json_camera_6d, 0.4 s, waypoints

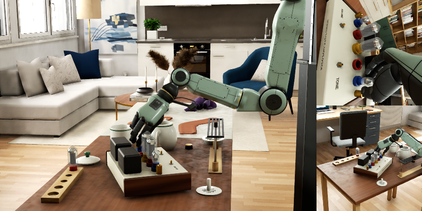R -63 122 1751, -43 80 42, -47 20 -86, 35, tips 19 29 148, 31 83 150, 8 83 150, -13 48 77. Base. Camera 548, -1 -98 -18
{"arm": {"position": [-0.063, 0.122, 1.751], "rotation": [0.771, 0.565, -0.294, -0.473, 0.198, -0.858], "gripper": 0.035, "thumb": [0.019, 0.029, 0.148], "index": [0.031, 0.083, 0.150], "middle": [0.008, 0.083, 0.150], "ring": [-0.013, 0.048, 0.077]}, "base": [0.000, 0.000, 0.000]}

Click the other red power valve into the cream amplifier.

{"arm": {"position": [-0.069, 0.083, 1.743], "rotation": [0.767, 0.567, -0.300, -0.480, 0.197, -0.855], "gripper": 0.044, "thumb": [0.019, 0.023, 0.148], "index": [0.031, 0.089, 0.150], "middle": [0.008, 0.089, 0.150], "ring": [-0.013, 0.048, 0.079]}, "base": [0.000, 0.000, 0.000]}
